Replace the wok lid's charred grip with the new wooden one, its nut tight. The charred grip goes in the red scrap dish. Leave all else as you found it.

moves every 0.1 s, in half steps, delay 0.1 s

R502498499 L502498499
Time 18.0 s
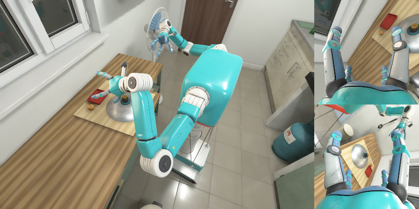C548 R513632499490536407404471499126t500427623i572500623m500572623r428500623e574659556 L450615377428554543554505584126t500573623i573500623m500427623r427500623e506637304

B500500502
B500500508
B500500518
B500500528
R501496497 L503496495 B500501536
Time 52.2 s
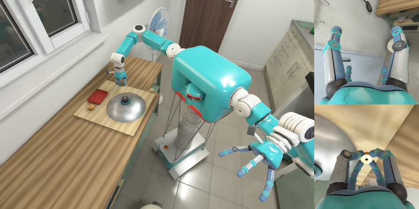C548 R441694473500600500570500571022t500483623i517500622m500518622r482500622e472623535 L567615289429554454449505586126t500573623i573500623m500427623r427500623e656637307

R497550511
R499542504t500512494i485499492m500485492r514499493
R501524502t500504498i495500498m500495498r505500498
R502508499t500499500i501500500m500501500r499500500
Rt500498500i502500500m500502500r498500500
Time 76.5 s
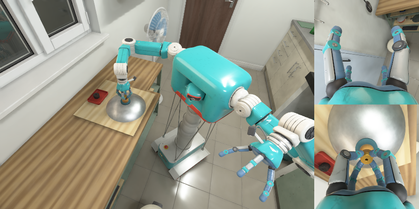C548 R454681429500600500474500404022t500482622i518500622m500518622r482500622e457631501 L567615289429554454449505586126t500573623i573500623m500427623r427500623e657637307

R500506500499616498500
R500506500499616498500
R500506500500616500500
R500506500502616499500e499500498
R500506500501616497500
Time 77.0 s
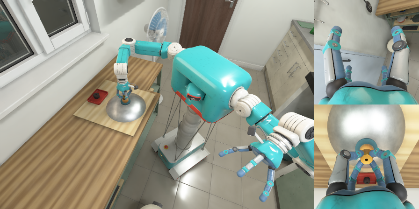C548 R454681429500600500403500477022t500482622i517500622m500518622r482500622e457631501 L567615289429554454449505586126t500573623i573500623m500427623r427500623e657637307

R500504500499616498500
R500504500500614500500
R500502500500616500500
R500502500500616500500t500511495i484500492m500483492r515500493
R501500502500616500500t500504499i494500498m500494498r505500498e500496500
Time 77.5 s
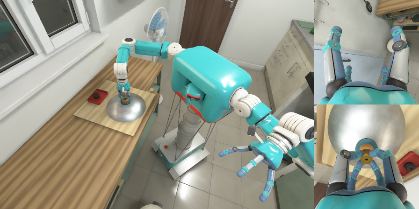C548 R454681429500600500433500574022t500482622i517500622m500518622r482500622e457631501 L567615289429554454449505586126t500573623i573500623m500427623r427500623e656637307

R501498502502600499500t500499500i501500500m500501500r499500500
R500496500500520500500t500498500i502500500m500502500r498500500
R500496500500432500500t500497500i503500500m500503500r497500500
R501496502500388500500t500496500i504500500m500504500r497500500
R503498501500380500500t500495500i506500500m500505500r495500500
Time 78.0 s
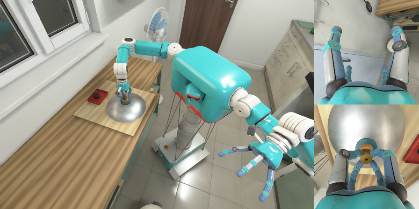C548 R453681429500600500429500570029t500478623i521500623m500521623r478500622e457631501 L567615289429554454449505586126t500573623i573500623m500427623r427500623e656637307

R502498499500380500500
R500498500500380500500t500497500m500503500e500496500
R500498500500380500500
R501496502500380500500
R503498501500380500500
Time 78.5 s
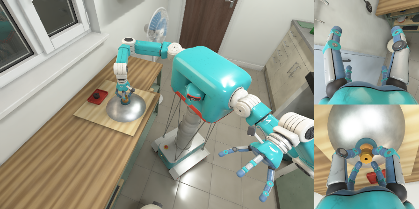C548 R453681429500600500406500467038t500474623i525500623m500525623r474500622e457631501 L567615289429554454449505586126t500573623i573500623m500427623r427500623e656637307

R503498501500380500500m500501500
R502498499500380500500r500500501
R500496500500382500500e500496500
R500498500500382500500
R501498502500380500500
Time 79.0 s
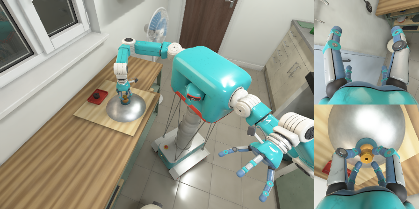C548 R453681429500600500488500401039t500474623i525500623m500526623r474500623e457631501 L567615289429554454449505586126t500573623i573500623m500427623r427500623e656637307

R501498502500380500500
R501496502500380500500
R502498499500380500500e500496500
R502498499500380500500
R500496500498380501500
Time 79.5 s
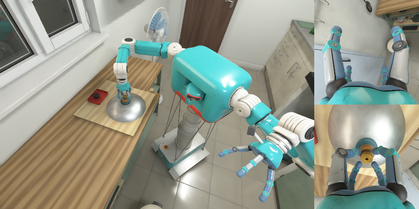C548 R454681429500600500584500446039t500474623i525500623m500526623r474500623e457631501 L567615289429554454449505586126t500573623i573500623m500427623r427500623e657637307

R501498502500380500500
R501498502500380500500
R502498499500380500500
R502498499498380501500
R503498501498380501500t500503500i497500500m500496500r505500499e500494500
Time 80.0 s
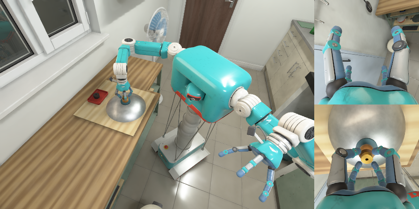C548 R454681429500600500586500551039t500474623i525500623m500526623r474500623e457632501 L567615289429554454449505586126t500573623i573500623m500427623r427500623e657637307

R501496502500380500500t500509500i496500500m500490500r506500499
R501496502500388500500t500504500m500496500r505500499
R500498500498430501500t500504500i496500500m500495500r504500500
Rt500503500i496500500m500496500r504500500
R501496502500496500500i496500500
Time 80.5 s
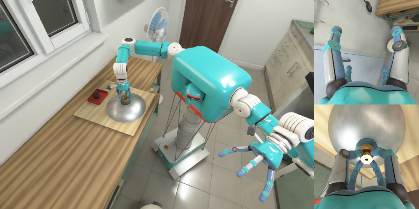C548 R454681429500600500527500596027t500480623i521500623m500520623r480500623e457631501 L567615289429554454449505586126t500573623i573500623m500427623r427500623e656637307

Rt500501500i498500500m500499499r500500501
R500498500t500504498i494500497m500492496r507500497
R500498500500508500500t500510495i487500494m500485492r515500493
R502500499500550500500t500511495i486500493m500484492r516500492
R502500499500594500500t500510495
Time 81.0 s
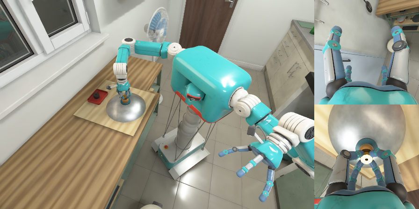C548 R454681429500600500533500594022t500482622i518500622m500518622r482500623e457631501 L567615289429554454449505586126t500573623i573500623m500427623r427500623e656637307

R501500502500616500500
R501502502502620499500t500511495i485500493m500483492r516500492
R502504499502620499500t500512494i483500492m500481490r518500490e499498498
R502504499502620499500t500513493i482500490m500479489r521500489
R500504500500620500500r520500489
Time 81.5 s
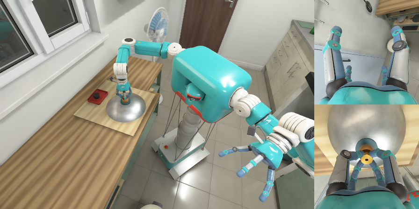C548 R454681429500600500599500517021t500483622i517500622m500518622r483500622e457631501 L567615289429554454449505586126t500573623i573500623m500427623r427500623e656637307

R500504500500620500500
R500504500500620500500t500513493
R500504500501620497500
R500504500501620497500e500498500
R500504500500620500500
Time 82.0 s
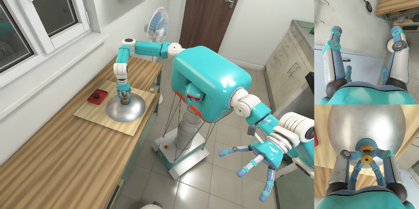C548 R454681429500600500549500413021t500483622i517500622m500518622r483500622e457631501 L567615289429554454449505586126t500573623i573500623m500427623r427500623e656637307

R500504500500620500500
R500504500500620500500
R500504500502620499500
R500504500501620497500
R500504500499620498500
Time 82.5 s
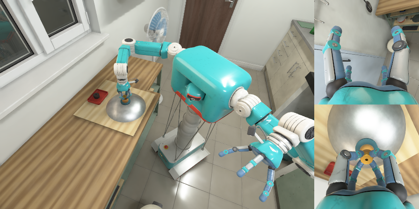C548 R454681429500600500444500417021t500483622i517500621m500517622r483500622e457632501 L567615289429554454449505586126t500573623i573500623m500427623r427500623e657637307

R500504500500620500500e500498500
R500504500500620500500
R500504500500620500500
R500504500500622500500
R500502500501620497500
